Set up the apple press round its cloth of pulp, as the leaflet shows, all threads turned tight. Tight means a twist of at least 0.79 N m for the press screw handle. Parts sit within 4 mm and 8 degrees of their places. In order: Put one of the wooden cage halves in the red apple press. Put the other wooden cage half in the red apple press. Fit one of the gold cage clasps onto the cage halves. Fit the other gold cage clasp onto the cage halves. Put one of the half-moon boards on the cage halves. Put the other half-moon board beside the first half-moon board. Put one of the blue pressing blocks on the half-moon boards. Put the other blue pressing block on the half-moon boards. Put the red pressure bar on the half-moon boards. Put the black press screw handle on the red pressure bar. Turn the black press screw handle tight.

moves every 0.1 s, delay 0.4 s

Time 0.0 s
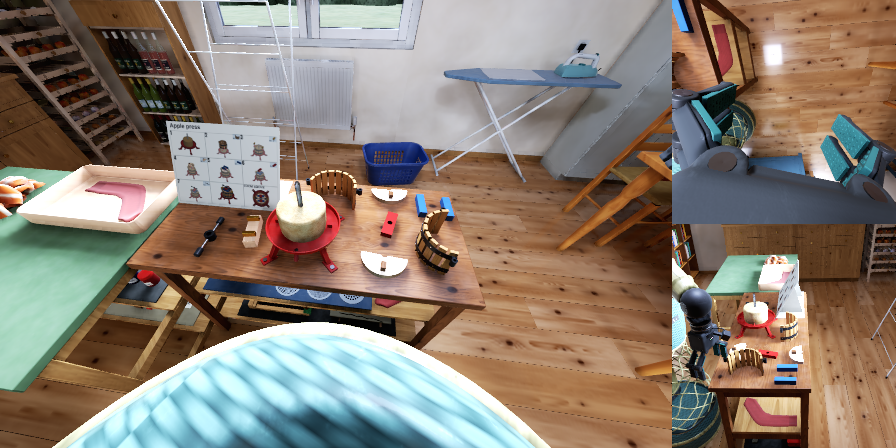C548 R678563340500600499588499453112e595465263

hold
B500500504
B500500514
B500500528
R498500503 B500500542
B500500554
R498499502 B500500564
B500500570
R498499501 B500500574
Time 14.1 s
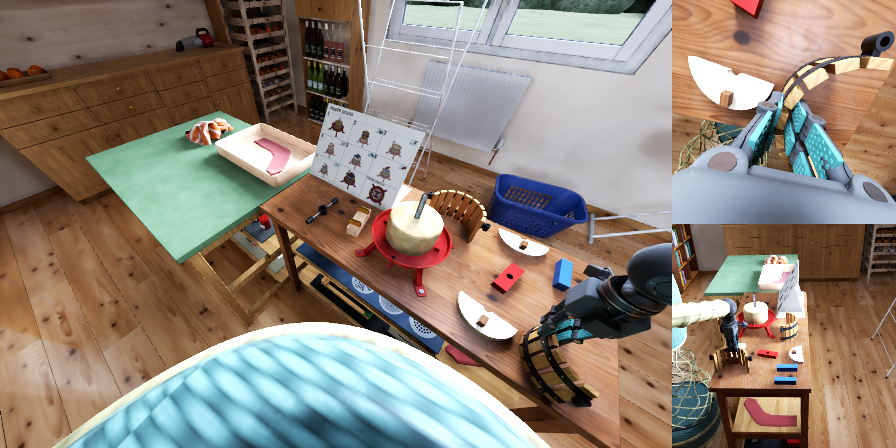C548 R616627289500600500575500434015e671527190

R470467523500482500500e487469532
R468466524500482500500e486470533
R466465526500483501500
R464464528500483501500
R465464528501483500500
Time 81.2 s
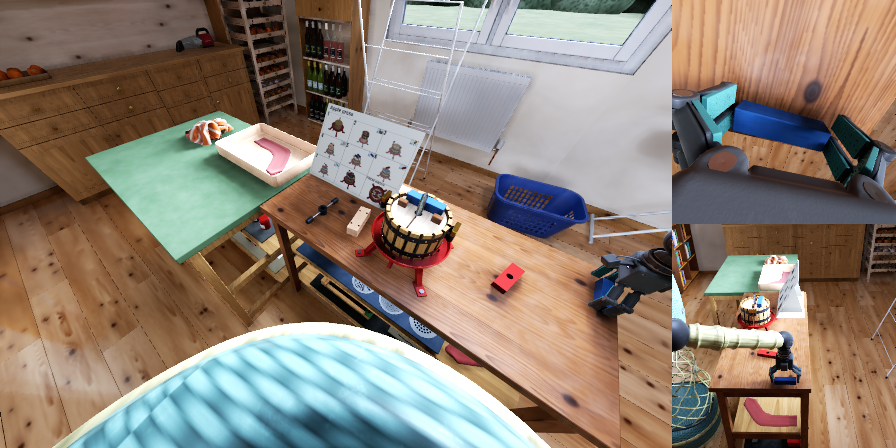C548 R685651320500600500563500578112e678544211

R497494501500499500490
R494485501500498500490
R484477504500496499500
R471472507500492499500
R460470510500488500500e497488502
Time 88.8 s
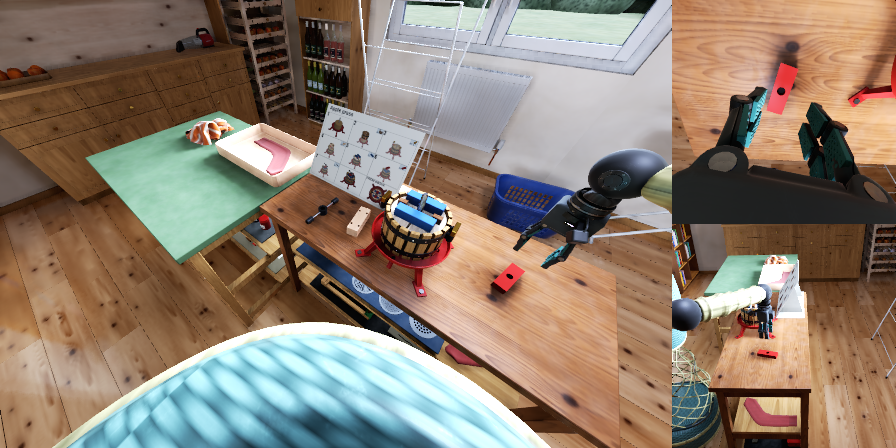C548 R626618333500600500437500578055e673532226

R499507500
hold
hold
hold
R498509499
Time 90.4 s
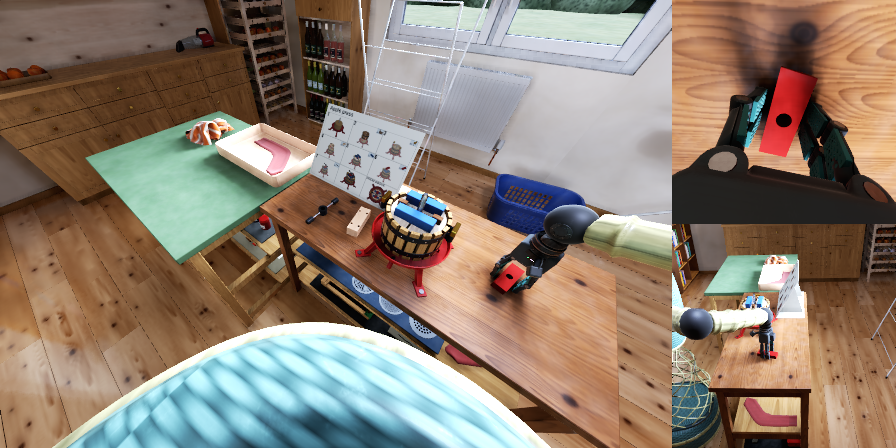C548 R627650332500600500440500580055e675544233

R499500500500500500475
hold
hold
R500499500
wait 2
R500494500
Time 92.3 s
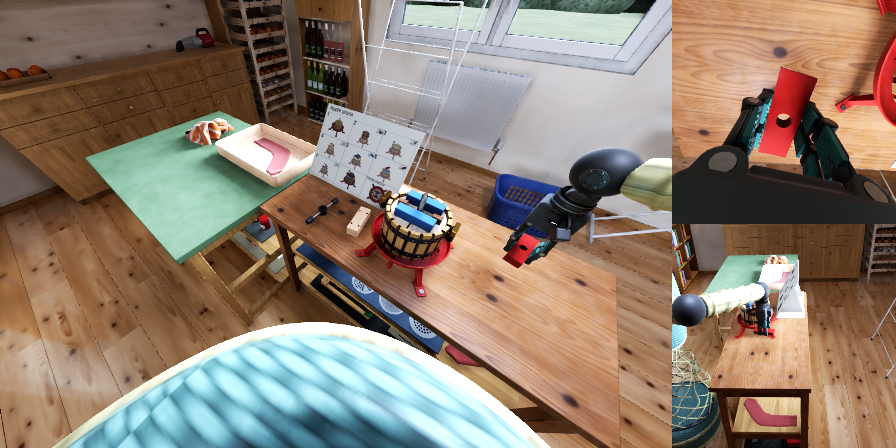C548 R617616336500600500434500575038e671530231

R457473517500497500500e480480529
R456473517500497500500e480482529
R456474516500497501500e478482528
R457474516501497501500e477481527
R456473516501497500500e475482528
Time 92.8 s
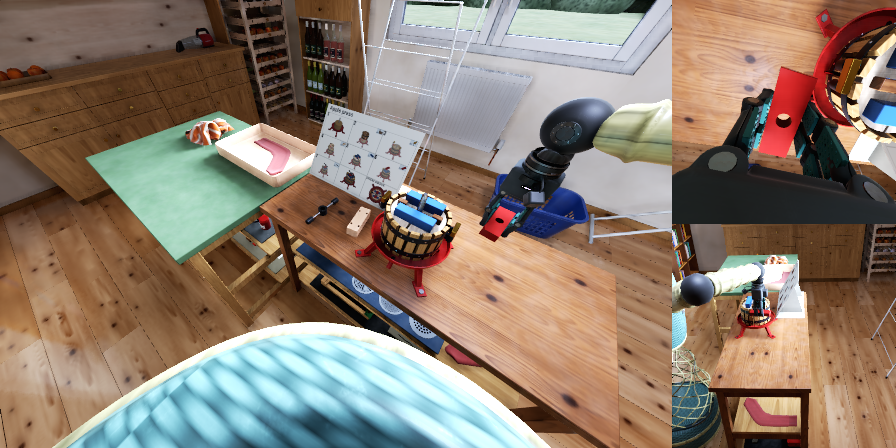C548 R598601343500600500430500571038e663518244

R456475517500496500500e474484529
R455479517500495500500e472486530
R460486516500496500500
R469498511500497500500
R482504507
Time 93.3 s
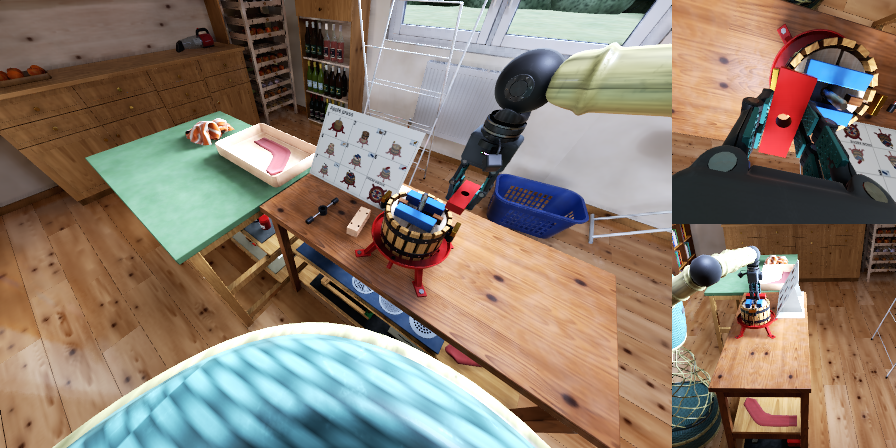C548 R573586352500600500425500567038e650508260

R493504503
R499501500501500501500
hold
hold
hold
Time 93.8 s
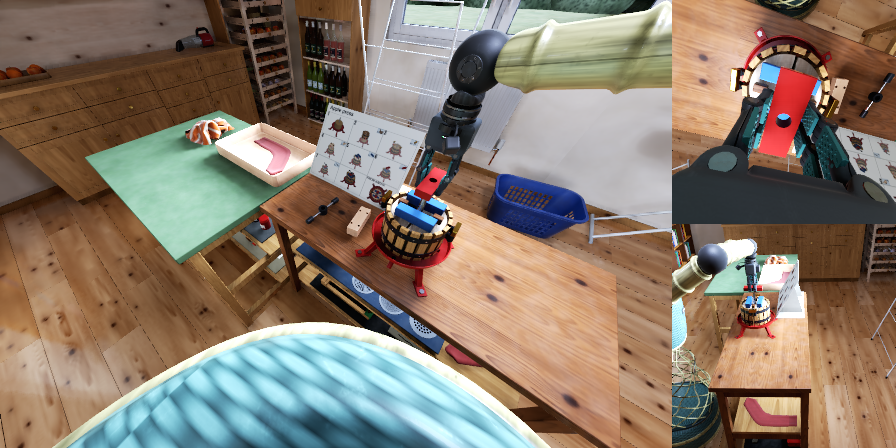C548 R557583358501600500422501562038e638503273

R499505500
R499511499
R499514499e502507505
R500513500
R500514500
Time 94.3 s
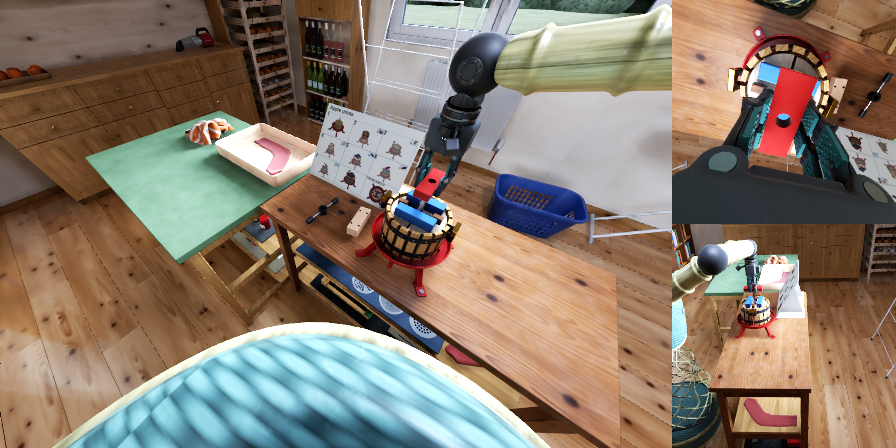C548 R557584358500600501422499562038e639503273

R500516500
R500519500
R500519499
R500513499e502507505
R500505499
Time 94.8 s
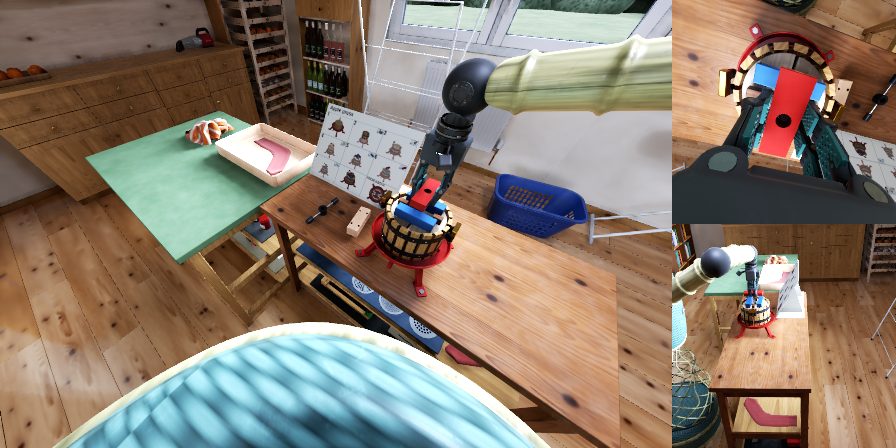C548 R556593358500600501422499562038e640506275

R500501500
hold
hold
R500502499500500500514
hold
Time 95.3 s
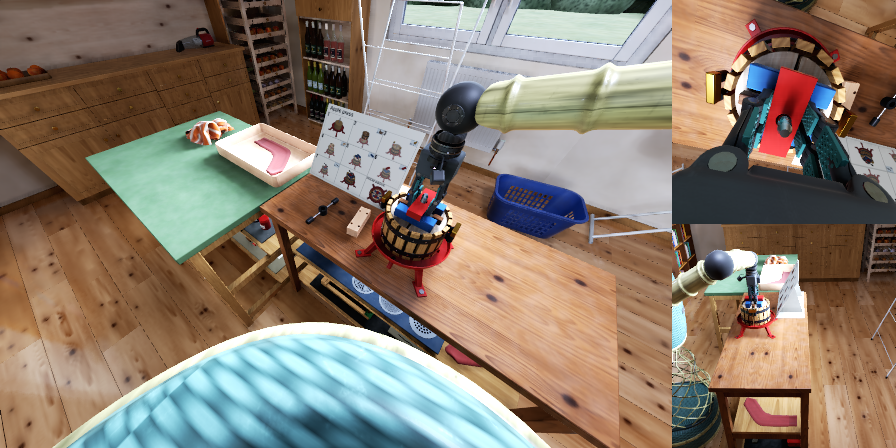C548 R556600358500600500422500562038e640510278

hold
hold
hold
hold
R500489500
R499477501
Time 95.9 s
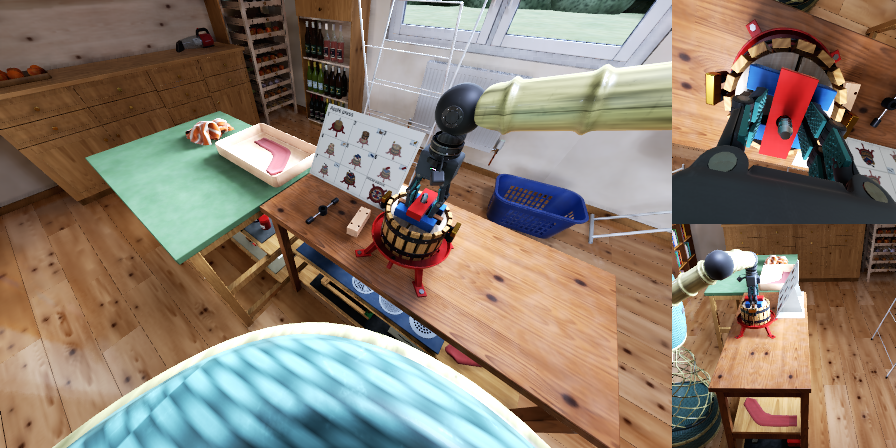C548 R556601358500600500422500562052e640510278

R495463503e495487493
R489457506500501500500e489485497
R477468515e479487512
R464487523e470492527
R458508527e466500537
R458521527500501500500e467506539
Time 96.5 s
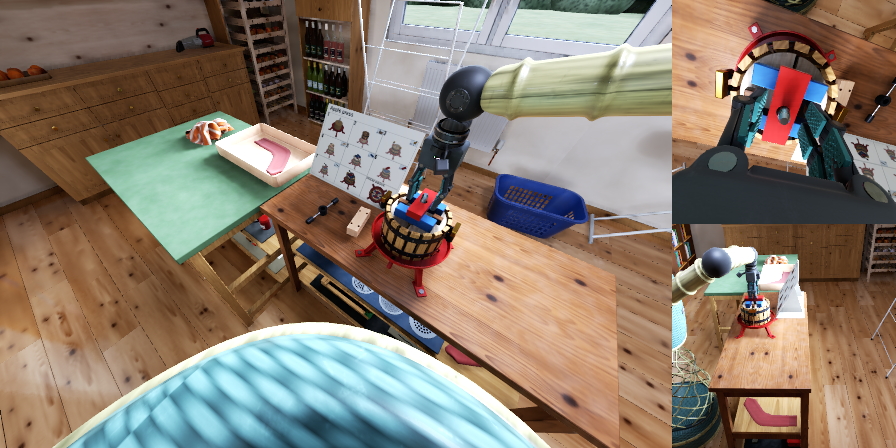C548 R556592359500600501422500562052e639506276

R461528525e468510538
R462531525500501500503e468513537
R461532525e468515536
R461532525e467517535
R462532524e466518532
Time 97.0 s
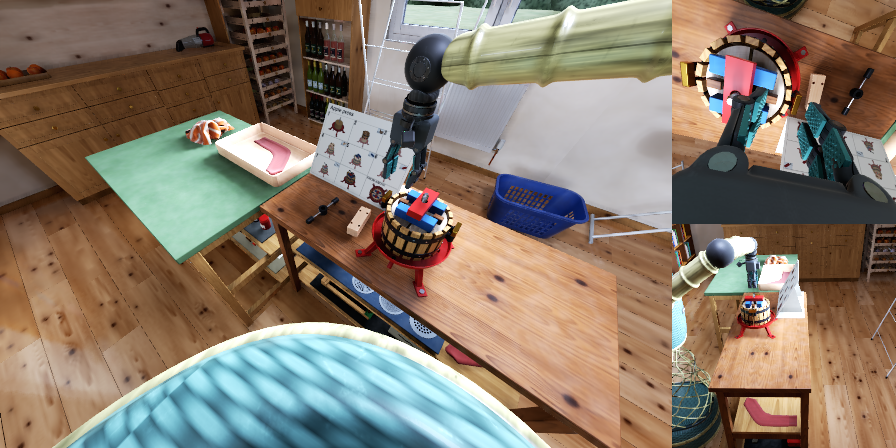C548 R541586368500600500422500563052e624503289

R462532524e465519530
R462531525501501501500e465520529
R462531525e464522528
R462533524e463524527
R463534524e463526525
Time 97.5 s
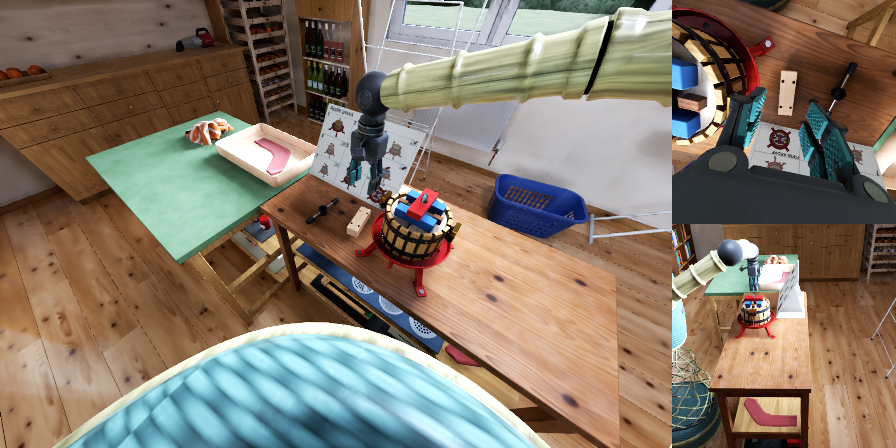C548 R518604383500600499423501564055e605512309

R465536523501501500500e463528524
R468537521e465529521
R476534516e473526516
R484529510e483521511
R493519505
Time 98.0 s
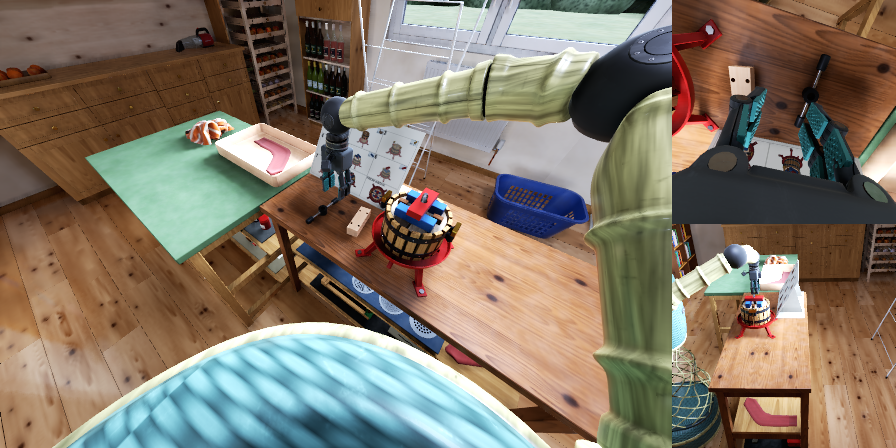C548 R499619394500600499424500565055e585524323

R499508502
R501502500
hold
hold
hold
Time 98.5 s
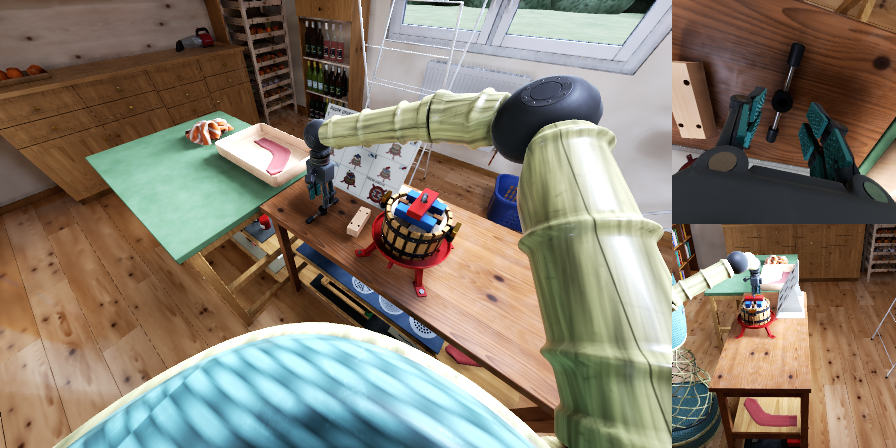C548 R486636403500600500424500565055e572537331

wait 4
R501511498
R501522497
R501528497
R501525498e499513504
R500518499e501512503
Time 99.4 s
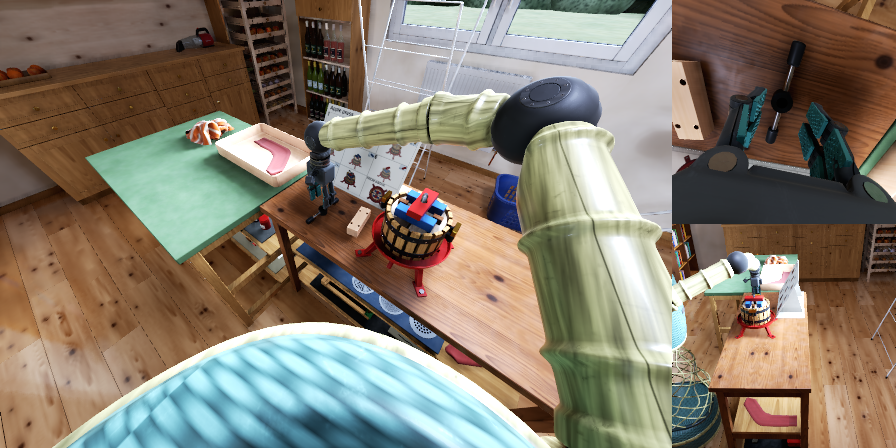C548 R486637403500600500424500565055e573537331

R500510500
R500504500
hold
hold
hold
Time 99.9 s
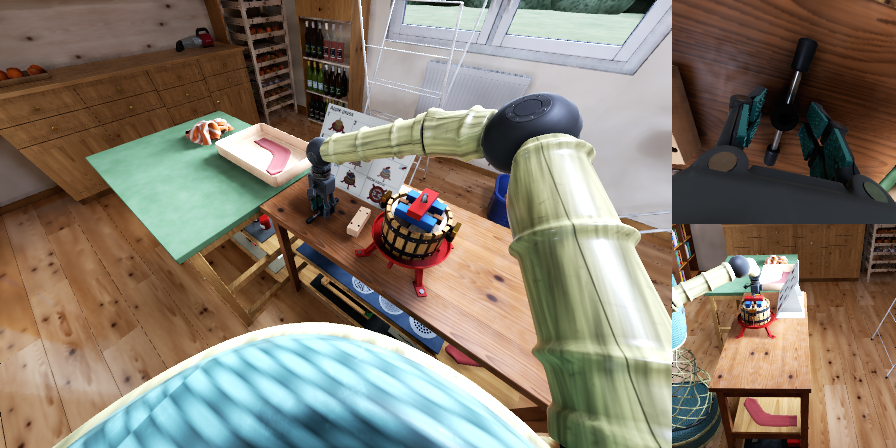C548 R487649402500600500424500565055e572543333

R500499500500499500467
hold
R500500500
hold
hold
hold
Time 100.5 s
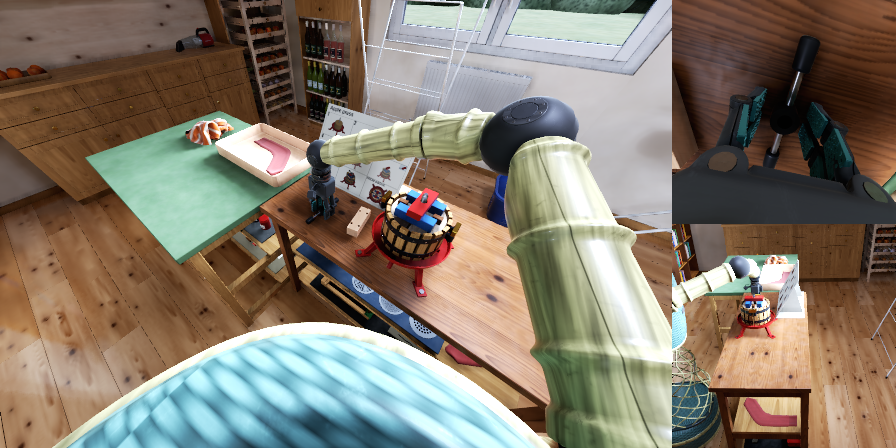C548 R487650402500600500424500565055e572543333

R500494500500501500490
R500484500500503500500
R503469498500507500500
R508454495500512500500e510470489
R514448491500515500500e516465485
R520450487500516500500e520463481
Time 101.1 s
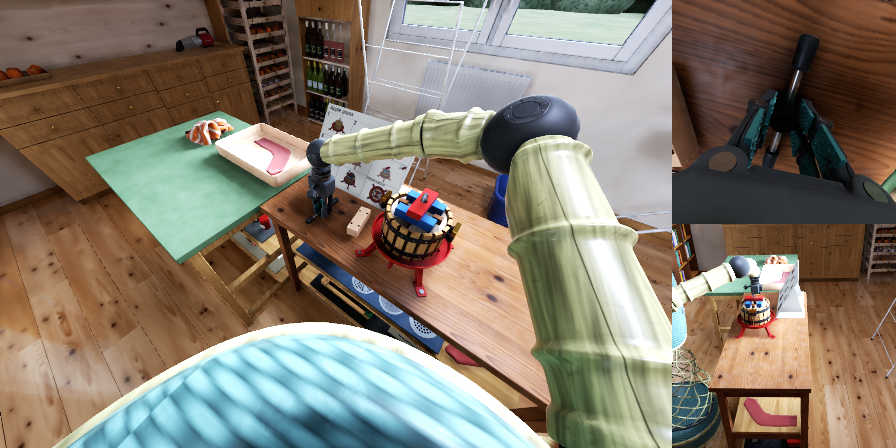C548 R487648402500600500424500565030e572543333

R526455483499517500500e524463478
R531458480499517500500e527464476
R535463477499516500500e530465473
R538467475499516500500e532469471
R539470474499516500500e533471469
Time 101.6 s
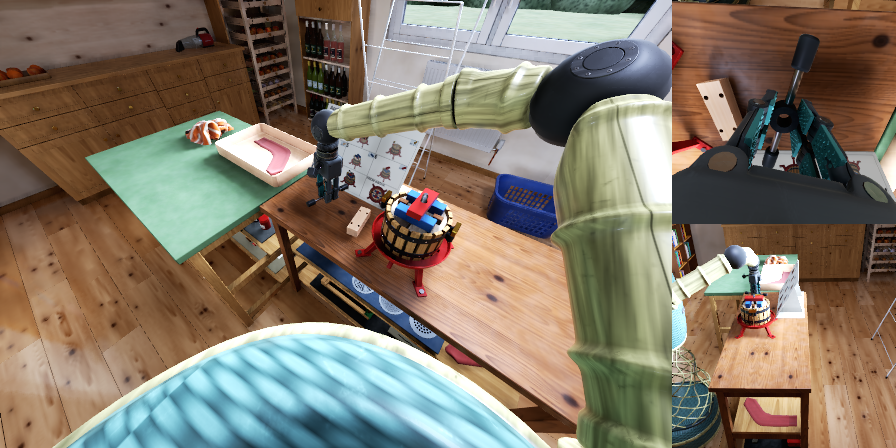C548 R494625398500600501442499582030e579526326

R540471474499515500500e532473468
R541471474499515500500e531474466
R541471474499515499500e530475464
R541471474499515499500e529476463
R541472474499515500500e528478461
